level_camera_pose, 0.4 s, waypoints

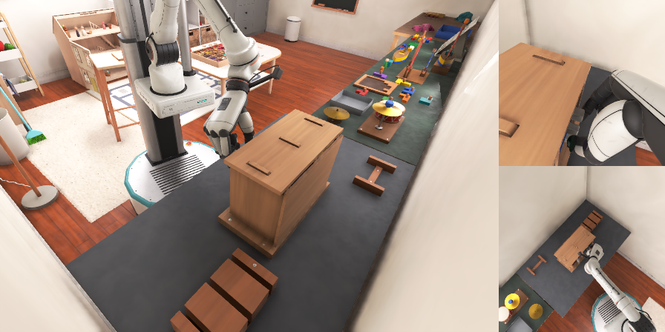R 8 473 554, 31 92 -25, -64 1 -77, 17, tips 22 39 177, 22 93 178, 10 62 94, -14 59 85, -31 57 77. Base. Camera 632, 4 66 75, 100 -6 0
R502618388531592475436501423017t500500500i500500500m500500500r500500500l500500500 B500500500

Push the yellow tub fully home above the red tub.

R501610404531592475435501424026t499494500i499507500m500500510r500497506l502497505
